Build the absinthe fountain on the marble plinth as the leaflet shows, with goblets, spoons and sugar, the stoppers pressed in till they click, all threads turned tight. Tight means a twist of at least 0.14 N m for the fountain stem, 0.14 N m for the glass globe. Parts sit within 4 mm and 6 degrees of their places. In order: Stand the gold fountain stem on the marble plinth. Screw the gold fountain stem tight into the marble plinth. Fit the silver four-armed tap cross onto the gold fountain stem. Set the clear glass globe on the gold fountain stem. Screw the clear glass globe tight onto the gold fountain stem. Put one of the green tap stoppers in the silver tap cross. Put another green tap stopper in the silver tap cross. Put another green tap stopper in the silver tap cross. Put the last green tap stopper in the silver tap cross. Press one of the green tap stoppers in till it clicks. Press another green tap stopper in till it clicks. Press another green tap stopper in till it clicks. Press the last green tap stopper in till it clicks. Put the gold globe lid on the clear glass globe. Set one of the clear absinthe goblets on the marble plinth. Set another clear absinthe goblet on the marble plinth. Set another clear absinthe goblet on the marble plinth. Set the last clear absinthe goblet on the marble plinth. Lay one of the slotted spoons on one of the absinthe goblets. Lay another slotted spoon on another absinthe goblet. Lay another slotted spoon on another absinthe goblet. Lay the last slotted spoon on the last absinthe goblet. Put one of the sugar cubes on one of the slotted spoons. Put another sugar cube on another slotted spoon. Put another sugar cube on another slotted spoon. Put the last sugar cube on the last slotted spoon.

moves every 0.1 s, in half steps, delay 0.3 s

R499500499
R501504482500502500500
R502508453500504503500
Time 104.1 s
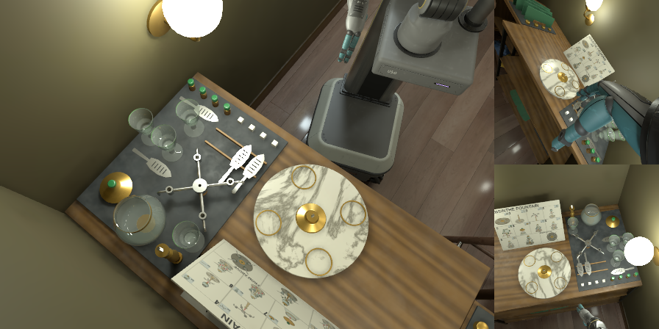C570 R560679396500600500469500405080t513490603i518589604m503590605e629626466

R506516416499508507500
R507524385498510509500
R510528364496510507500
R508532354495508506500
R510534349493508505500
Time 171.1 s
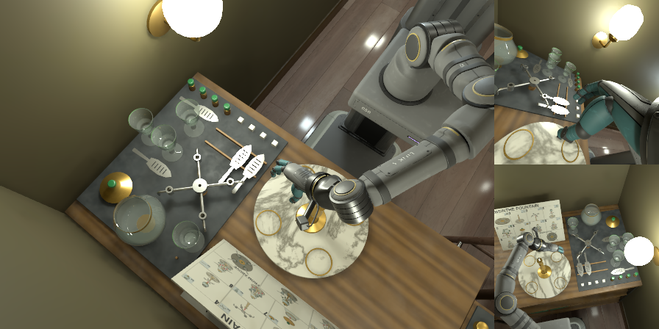C570 R516696309478598496449493586060t512503604i520575605m505576605e607639330

R380578543493472505500
R380580540494472500500
R380580537494476495500
R381578533495478490500
R394568528495482487500
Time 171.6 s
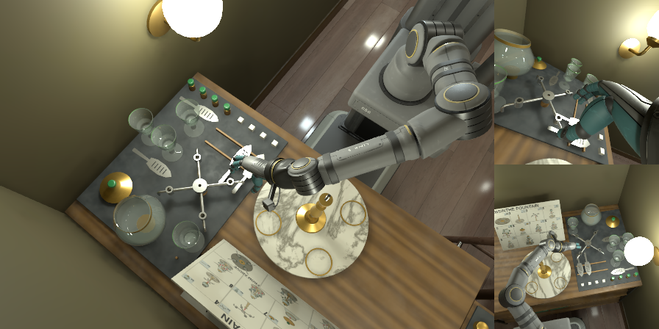C570 R492711318473595486433492573060t512503604i520576605m505576605e595644329

R413556521497486489500
R441538514497490492500
R466522507
R483510504
hold
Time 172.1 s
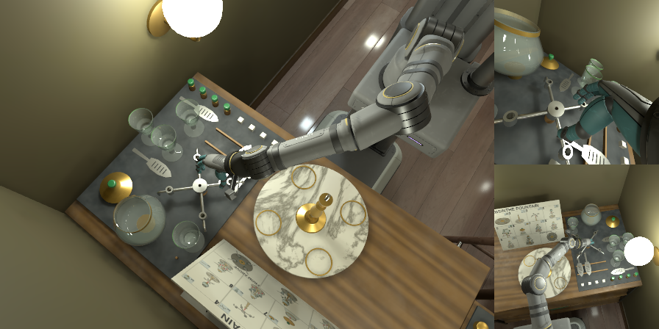C570 R472725323481596481423497564060t512503604i520576605m505576605e571652336

hold
hold
hold
hold
hold
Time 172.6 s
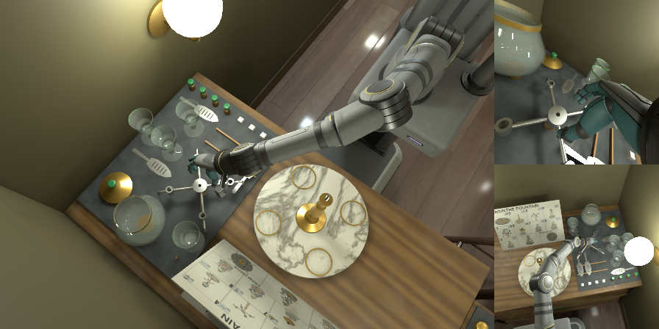C570 R466729325484597480421500561060t512503604i520576605m505576605e566655339

R491518498
R481538494
R478552491
R481556491
R488552492
R491546495
R496532496
hold
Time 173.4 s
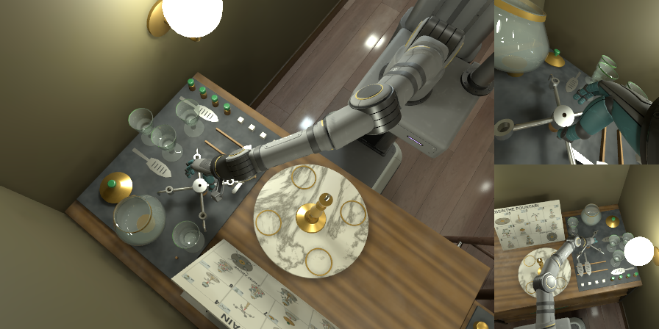C570 R463735323484597480421500561060t512503604i520576605m505576605e563662340

hold
Rt500504500i500496500m500497500
Rt500506500i500494500m500495500
Rt500506500i500494500m500495500
Rt500506500i500494500m500495500
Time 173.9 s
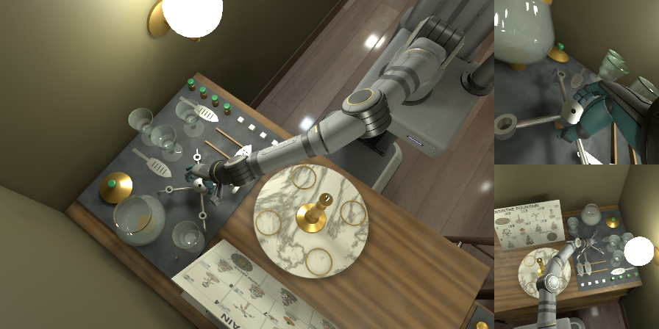C570 R462742323484597480421500561060t512503604i520576605m505576605e561668341

Rt500505500i500494500m500495500
Rt500505500i500495500m500495500
Rt500504500i500495500m500495500
Rt500499500i500495500m500495500
Ri500495500m500495500
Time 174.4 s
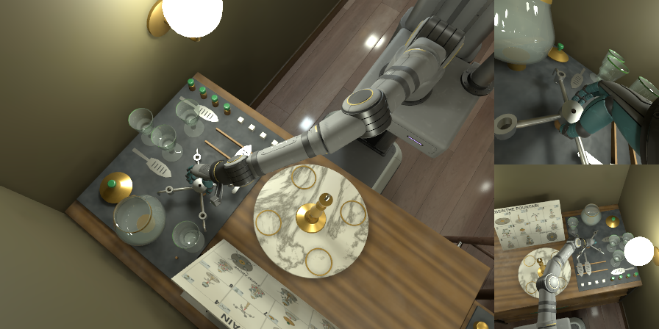C570 R462742323484597480421500561046t512510604i520568605m505570605e561668341

Ri500501500m500495500
R500500500m500495500
Rt500501500i499500500m500499500
Rt501513499i499493499m500495498
Rt502521496i499489498m500492496
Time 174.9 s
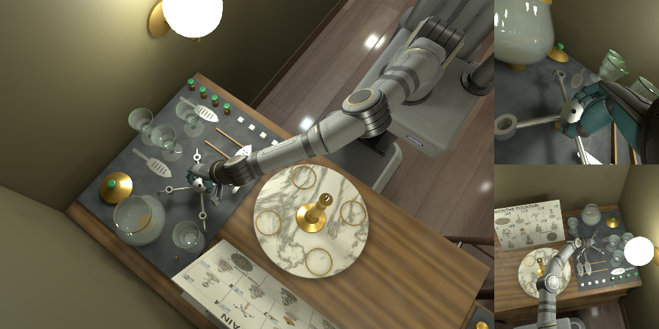C570 R462742323484597480421500561038t512511604i521562605m505562605e561667341

Rm500492497
Rt502522495i499490498m500490497
Rt502525494i498487497m499488496
Rt502527492i498486496m499487495
Rt502530492i498484496m499484495
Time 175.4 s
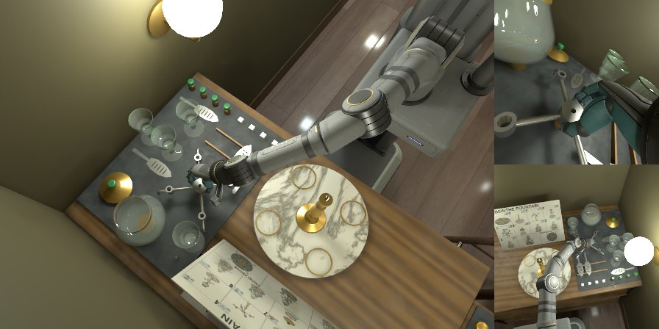C570 R462742323484597480421500561034t513514604i520560605m505560605e561668341

Rt503531491
Rt503531490i498483495m500484494
R500492500t503533489
R500478500t503534489i498483495m500484494
R500456500m500483493
R500436500t504538486i498480494m500481492
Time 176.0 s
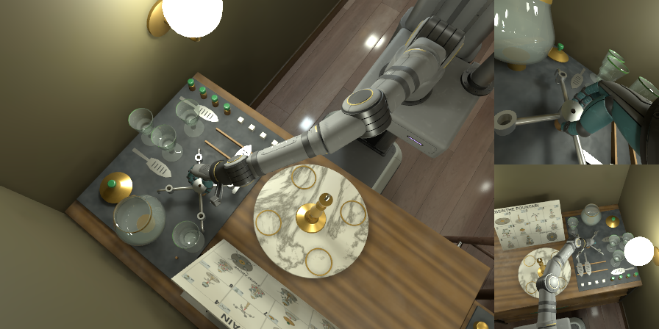C570 R462742323484597480421500561033t512514604i520559605m504559605e561668341

R500428500t504540484i498479493
R500428500
R500444500i497480493
R501464501
hold
